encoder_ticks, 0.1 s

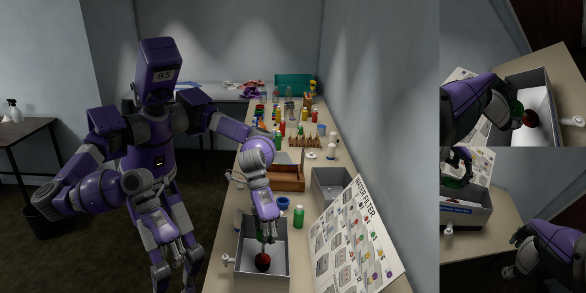R joints 90 52 -55 110 54 -82 44, 559 -207 195, 0 0 -100, 100 8 0, 54, tips 15 12 124, 24 81 125, 6 81 125, -10 40 66. L joints 100 25 -66 81 52 -75 37, 643 53 183, -1 0 -100, -97 25 1, 39, tips 16 -20 124, 23 -73 125, 6 -75 125, -10 -43 56. Torso joints 436. Base. Camera 1171 -439 818, -75 50 -43, 57 82 -4
3074,2643,1418,3296,2658,1119,2551,54,15,12,124,24,81,125,6,81,125,-10,40,66,3191,2328,1294,2973,2636,1194,2471,39,16,-20,124,23,-73,125,6,-75,125,-10,-43,56,436,0,0,2048

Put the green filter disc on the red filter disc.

3074,2645,1419,3297,2659,1120,2550,54,15,12,124,24,81,125,6,81,125,-10,40,65,3176,2327,1290,2972,2622,1211,2475,25,15,-36,120,22,-67,124,6,-66,123,-10,-42,56,436,0,0,2048
